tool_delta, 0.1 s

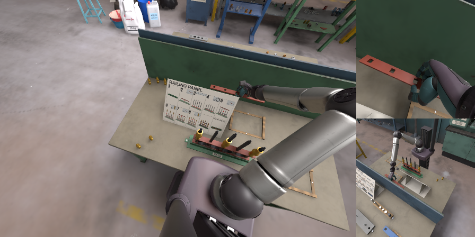R 386 686 549, -30 94 15, 35 -4 93, 12, tips 18 26 108, 17 66 109, 5 40 64, -10 43 56, -22 42 51. Base. Head 25 62. Camera 834, 0 88 47, 100 0 0

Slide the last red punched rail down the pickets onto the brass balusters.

R523482438500501499488t502524487i505477485m500500500r500500500l501500500 B500500500
